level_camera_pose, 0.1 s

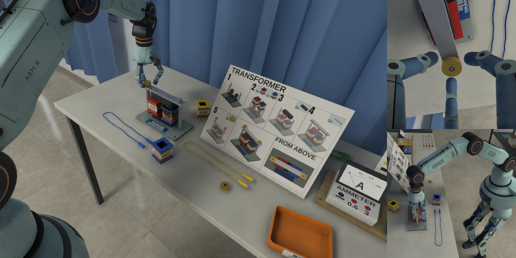R -161 458 846, 0 100 0, -99 0 -10, 43, tips 0 -30 146, 25 14 146, -26 15 147. Base. Camera 1423, 3 63 77, 100 -5 0
R460615462500600500401500490043t500500500i500500500m500500500 B500500500

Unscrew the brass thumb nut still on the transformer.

R460615462500600501408500539043m500501500
